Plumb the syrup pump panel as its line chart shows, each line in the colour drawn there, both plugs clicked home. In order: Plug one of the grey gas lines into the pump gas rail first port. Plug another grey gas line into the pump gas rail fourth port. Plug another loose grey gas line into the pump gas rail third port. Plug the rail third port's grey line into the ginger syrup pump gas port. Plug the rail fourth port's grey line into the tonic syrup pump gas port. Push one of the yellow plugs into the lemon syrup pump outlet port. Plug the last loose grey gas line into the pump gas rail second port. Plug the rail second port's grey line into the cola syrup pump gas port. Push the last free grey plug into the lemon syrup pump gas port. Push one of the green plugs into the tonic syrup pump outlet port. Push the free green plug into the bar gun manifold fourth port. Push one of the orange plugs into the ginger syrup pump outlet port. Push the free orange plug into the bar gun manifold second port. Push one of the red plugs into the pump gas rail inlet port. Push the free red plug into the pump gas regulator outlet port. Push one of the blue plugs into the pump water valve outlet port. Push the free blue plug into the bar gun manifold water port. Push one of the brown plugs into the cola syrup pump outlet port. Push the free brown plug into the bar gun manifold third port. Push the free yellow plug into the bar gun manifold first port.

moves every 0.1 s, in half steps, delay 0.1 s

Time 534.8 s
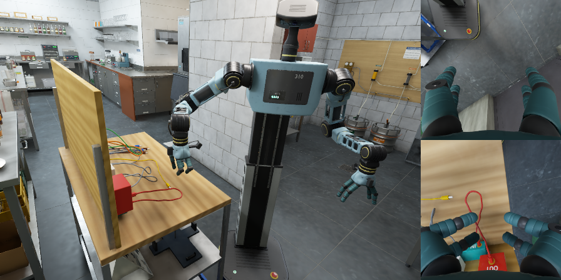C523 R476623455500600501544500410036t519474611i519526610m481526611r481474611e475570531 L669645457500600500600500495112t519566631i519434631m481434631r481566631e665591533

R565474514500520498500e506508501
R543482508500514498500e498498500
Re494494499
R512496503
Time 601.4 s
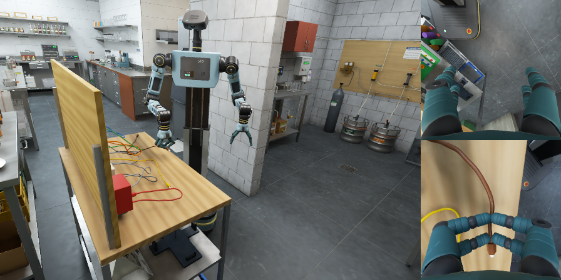C523 R436657579500600500580500560000t519494609i519507608m481508609r481491609e400595647 L558646597500600500600500494112t519566631i519434631m481434631r481566631e556591674

B504502500
B504503500
B504504500
B505505500
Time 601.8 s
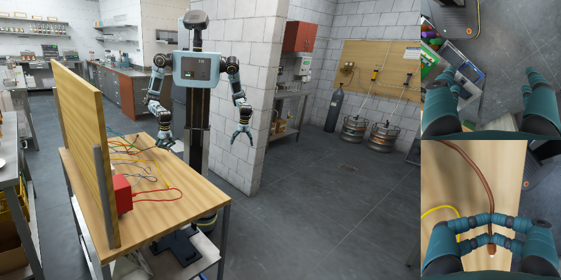C523 R437657577500600500580500560000t519494609i519507608m481508609r481491609e401595645 L559646596500600500600500494112t519566631i519434631m481434631r481566631e556591672

B506505500
B507505500
B507506500
B507506500
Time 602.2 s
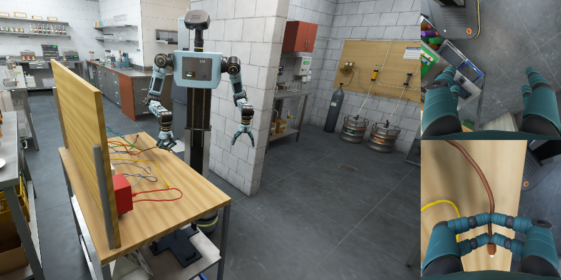C523 R439657574500600500580500560000t519494609i519507608m481508609r481491609e403595643 L561646593500600500600500494112t519566631i519434631m481434631r481566631e558591670

B508506500
B508507500
B508507500
B508507500
